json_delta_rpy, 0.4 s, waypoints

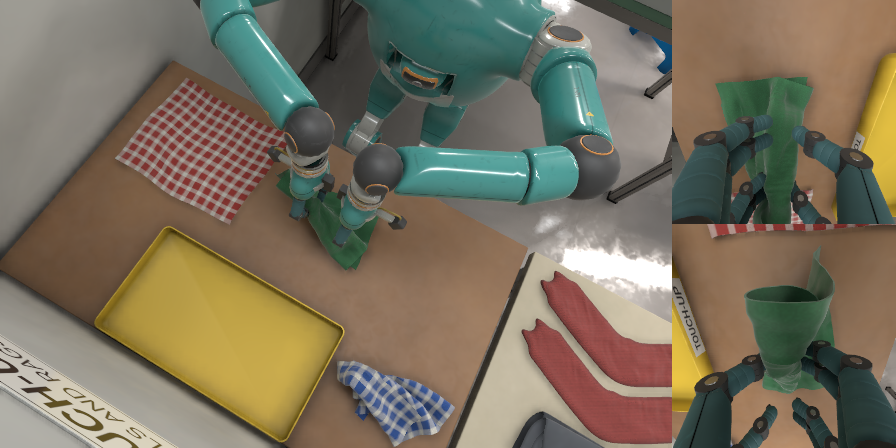R 560 -47 891, 8 5 -100, -100 0 -8, 22, tips 0 -19 144, 12 19 145, -12 22 147. L 565 43 892, 9 -5 -99, 100 -1 9, 20, tips 0 17 143, 12 -20 145, -12 -19 145. Base. Camera 823 101 1669, -31 -10 -95, -49 87 7

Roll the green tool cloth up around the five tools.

{"right": {"position": {"x": 3.2, "y": 0.2, "z": 2.0}, "rotation": {"roll": -0.1, "pitch": -0.2, "yaw": 0.0}, "grip": 0.06, "thumb": {"thumb_x": 0.0, "thumb_y": 3.7, "thumb_z": -1.2}, "index": {"index_x": 0.0, "index_y": -1.7, "index_z": -0.4}, "middle": {"middle_x": 0.0, "middle_y": -4.4, "middle_z": -1.2}}, "left": {"position": {"x": 3.2, "y": 0.2, "z": 1.0}, "rotation": {"roll": 0.1, "pitch": -0.3, "yaw": 0.1}, "grip": 0.14, "thumb": {"thumb_x": 0.0, "thumb_y": -2.4, "thumb_z": 2.1}, "index": {"index_x": 0.0, "index_y": 3.0, "index_z": 2.0}, "middle": {"middle_x": 0.0, "middle_y": 2.7, "middle_z": 1.9}}, "base": {"forward": 0.1, "left": 0.0, "turn_left": 0.0}}
